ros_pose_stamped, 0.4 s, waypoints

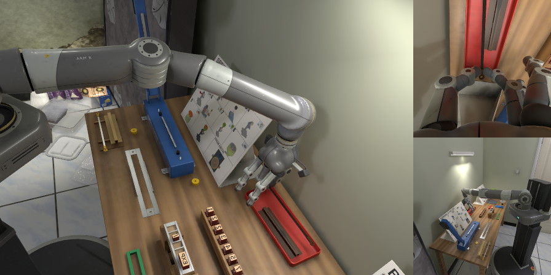R 476 -595 91, -4 5 -100, -86 50 6, 2, tips 0 -14 174, 30 94 176, 0 11 177, -30 95 176. Base. Camera -217 -700 868, 67 32 -67, 48 -88 6
pose: {position: {x: 0.4763, y: -0.5945, z: 0.0909}, orientation: {x: 0.497, y: -0.867, z: -0.033, w: 0.004}}
gripper: {position: 0.0018}
thumb: {thumb_x: 0.0000, thumb_y: -0.0142, thumb_z: 0.1742}
index: {index_x: 0.0303, index_y: 0.0944, index_z: 0.1762}
middle: {middle_x: 0.0000, middle_y: 0.0109, middle_z: 0.1769}
ring: {ring_x: -0.0303, ring_y: 0.0948, ring_z: 0.1762}
base: {forward: 0.0000, left: 0.0000, turn_left: 0.000}

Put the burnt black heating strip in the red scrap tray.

pose: {position: {x: 0.4793, y: -0.5932, z: 0.0777}, orientation: {x: 0.496, y: -0.868, z: -0.028, w: 0.001}}
gripper: {position: 0.0000}
thumb: {thumb_x: 0.0000, thumb_y: 0.0119, thumb_z: 0.1603}
middle: {middle_x: 0.0000, middle_y: -0.0294, middle_z: 0.1506}
ring: {ring_x: -0.0303, ring_y: 0.0952, ring_z: 0.1759}
base: {forward: -0.0002, left: 0.0000, turn_left: 0.000}
